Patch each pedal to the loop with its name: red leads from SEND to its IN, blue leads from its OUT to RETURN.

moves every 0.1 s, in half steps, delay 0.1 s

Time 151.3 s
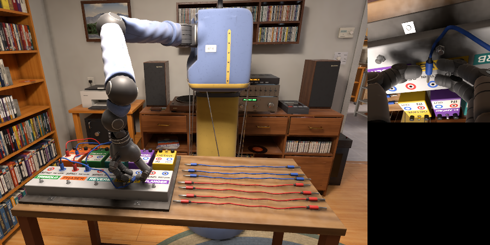C518 R452613435510596524406500535022t500477658i515522660m485522660e429477506

hold
hold
Rt500506500i500496501m500495500
hold
Ri500496501m500495500
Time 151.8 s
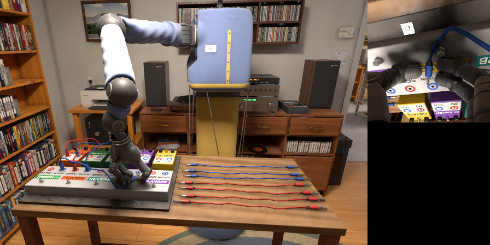C518 R452614435509597524406500535020t500478658i515521659m485521660e429477506

Rt500503500i500496501m500495500
Rt500503501i500496501m500495500
Rt500503500i500496501m500495500
Rt500499500i500499501m500498500
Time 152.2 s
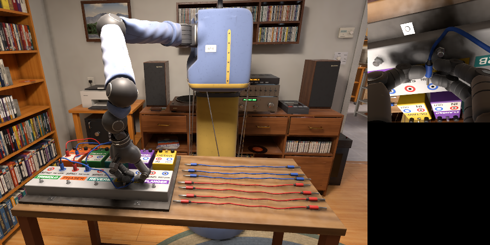C518 R452614435509597524406500535008t500484659i515515660m485514660e429478506

Rt500504497i500497498m500496497
R504508498t500509494i500493496m500492495
Rt500514491i500490494m500489493
R502496497m500488493
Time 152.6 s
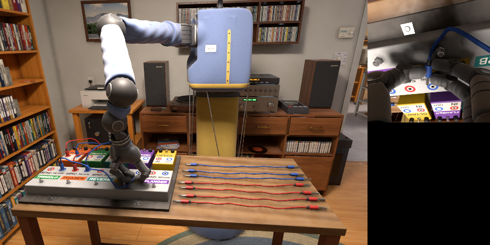C518 R452614435509597524406500535007t500484658i515514659m485514660e429478506

R501480498i500490495m500487493
R501468498500508500500t500513492i500491496m500488494
R499464502501520503500t500510494i500494498m500490495
R496464502501534503500
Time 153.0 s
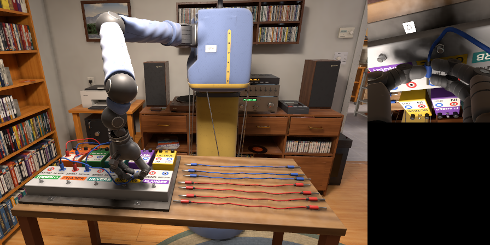C518 R452611435510597524406500535006t500485658i515513659m485514660e427475507

R493464503501548503500t500510494i500492496m500493497
R492464505503560502500t500506497i500492497m500500501
R491462506503564502500
R493462508505566503500t500507496i500491496m500500501
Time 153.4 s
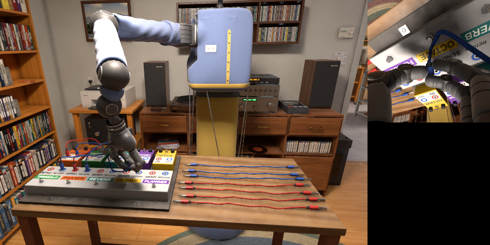C518 R451601436515597520425498566000t500487658i515515660m485504656e419473513

R494460506506568501500t500509495i500489495m500498500
R492460505507568500500t500510494i500488494m500497499e434492558
R491460506508568498500t500511493i500487493m500496498e443474556
R493460508511568497500t500512492i500485492m500496498e445476556
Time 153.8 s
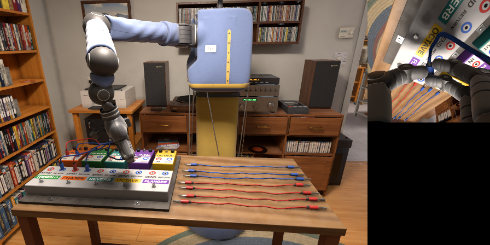C518 R449592438522596514466494594000t500487659i515515661m485504656e408473522

R490464508511566497500m500497498
R486468512512566496500t500514491i500483491m500496498
R481474519515568495500
R478478522516566493500
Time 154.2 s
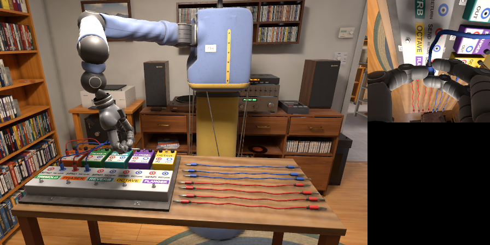C518 R447583440530595508515487598000t500488659i515515661m485501655e399471532

R476482525516566493500
R474488528517566491500
R472488530520566491500e443518582
R471488529521564489500e449510581
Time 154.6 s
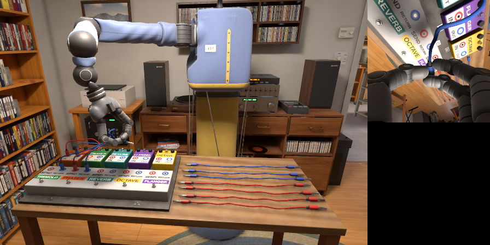C518 R442578446537593502558475577000t500488659i515515661m485501656e388475545

R472488527521562489500e449516581
R471488529522562487500e448520586
R472486530524562487500
R474486528524562487500
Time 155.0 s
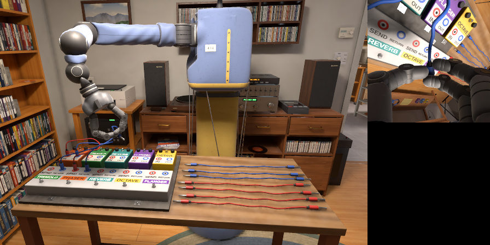C518 R435575453544590496584460538000t500488659i515515661m485501656e380478558

R472488527525562485500
R472488527526560483500i500482490m500496498
R474488528527560482500
R475486527527558482500
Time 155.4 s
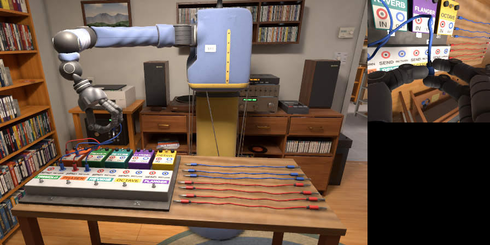C518 R429571460551585490585448489000t500488659i515515661m485501656e373482572

R474488528529556483500
R474488528530556481500
R472488527531556479500
R472486527532554477500
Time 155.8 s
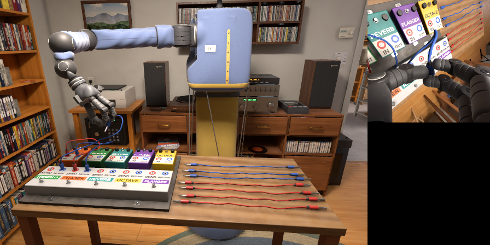C518 R423568466557581484563445445000t500488659i515515661m485500656e369485585

R474488528532554477500
R474488528533554476500
R474486528534554474500
R472488530537552473500
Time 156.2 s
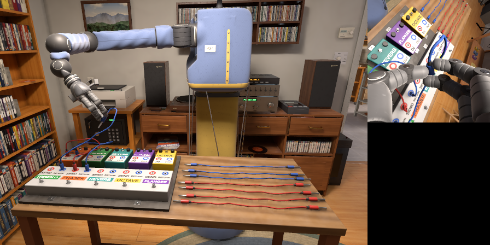C518 R418564472562576479530453417000t500488659i515515661m485500656e366487598

R472488530536550475500e487488576
R472490527537550473500t500514492i500481489
R473494526538548472500
R475516522532540466500
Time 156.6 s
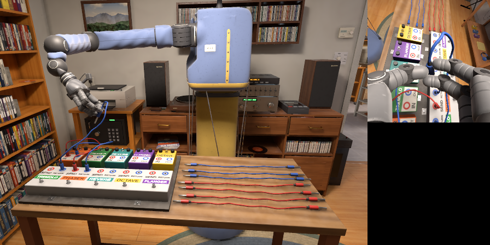C518 R411560479567569472482479404000t500488659i515515661m485500656e364485610

R476546516514526457500
R478572510498514457500
R482584506489506461500
R488584500484502465500
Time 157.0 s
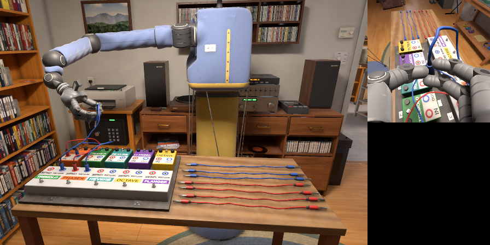C518 R406568484578552466460500408000t500488659i515515661m485501656e364489618

R491586499485502470500
R493588500488502474500
R497586501491500483500
R500580500495500492500
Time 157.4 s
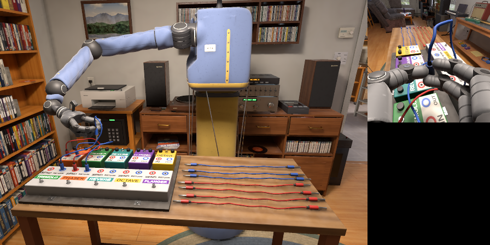C518 R403584484587530462459501409000t500488659i515515661m485501656e365498615

R502566497e508528491
R504552498t500510494i500483491m500499499e504520493
R504532498t500507497i500486493m500502501e503512502
R502516497t500506497e502506508
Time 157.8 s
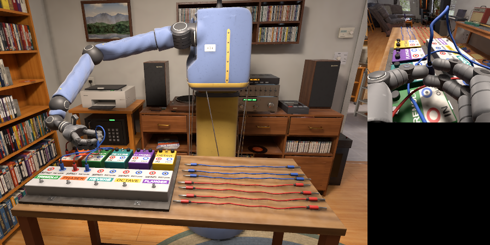C518 R403598485589526461460500408000t500488660i515515661m485501656e366505610

Ri500487493
hold
hold
hold
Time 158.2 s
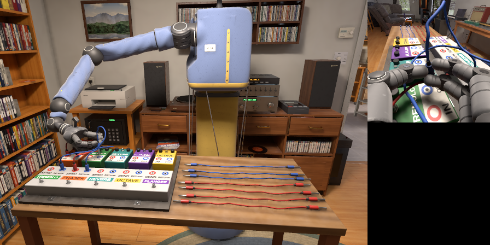C518 R403600484588526461459500409000t500487660i515514661m485502657e366506610

hold
R502500497
hold
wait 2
R501504498507500500500
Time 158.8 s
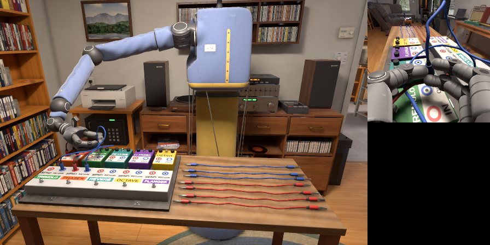C518 R403599484588526461459500409000t500487660i515514661m485502657e366506610

R501506498516500500500
R501508498526500504500
R500508500532500505500
R500506500530500504500t500508495
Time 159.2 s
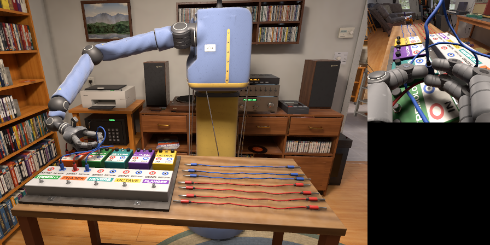C518 R403600485588530464459510409000t500487660i515514661m485502657e366505608

R500504500521500503500t500511492i500488495m500498499
R500504500512498503500t500510493i500489495m500499499
Rt500508494i500490496m500500501
R502502497t500509494i500489495m500500501
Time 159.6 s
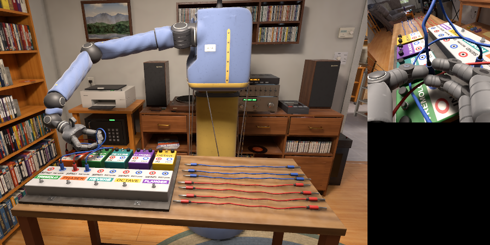C518 R402601485587537469459524412000t500488660i515514661m485502657e367502604

R502502497500500500500t500510493i500488494m500499499
Rt500512493i500487494m500498499
Rt500512492
hold
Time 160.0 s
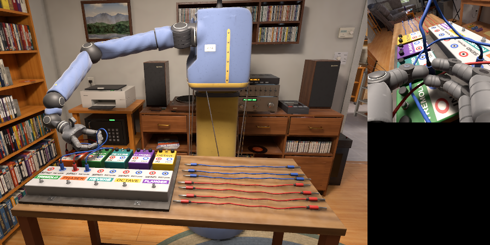C518 R402601485587538469459524412000t500488660i515514661m485502657e367502604

R503502499m500497499
R504502500
R507502504
R507504504
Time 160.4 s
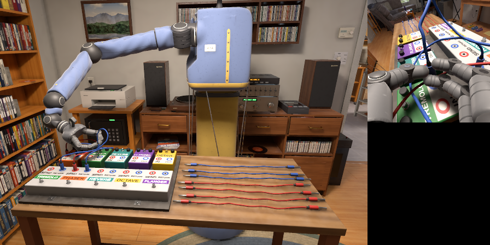C518 R403601486587538469459524412000t500489660i515514662m485501657e367502604

R505506503
R504510500
R503512499
R502512497
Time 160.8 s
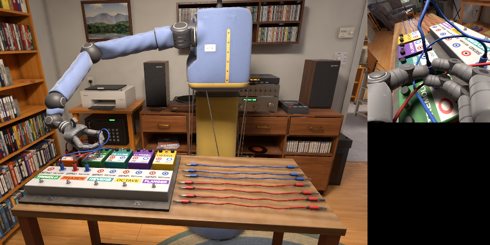C518 R404602487587538469459524412000t500489660i515514662m485501657e366502605

R502512497
R500514496
R499518497
R499522495t500513491i500485493m500497498
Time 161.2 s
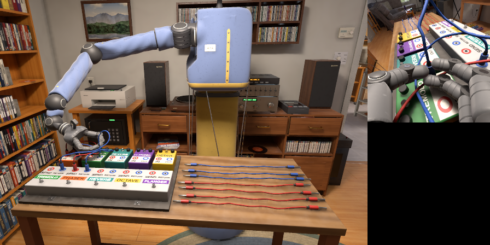C518 R403604486587538469459524412000t500489660i515514662m485501657e367503604

R499522495t500515490i500484492m500495497
Rt500516489i500483491m500494497
R500514496
hold
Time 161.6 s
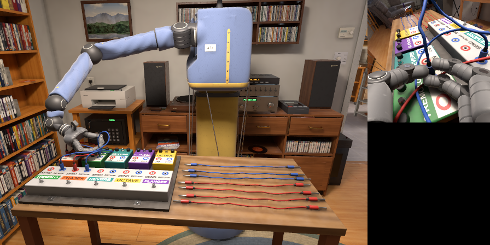C518 R403606486586540469458523412000t500489660i515514662m485500657e367504603

Rm500495496
hold
hold
hold
hold
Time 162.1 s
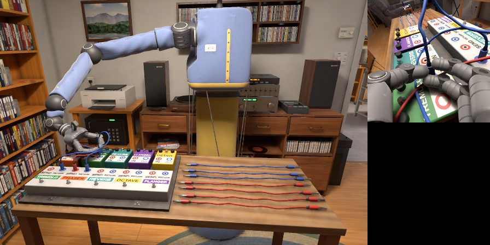C518 R403607486586541469458523412000t500489660i515514662m485500657e367504603

hold
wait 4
R501506498t500515490i500484492m500496497
R499504497t500506494i500492495m500505500
R497504498t500495497i500502497m500515502
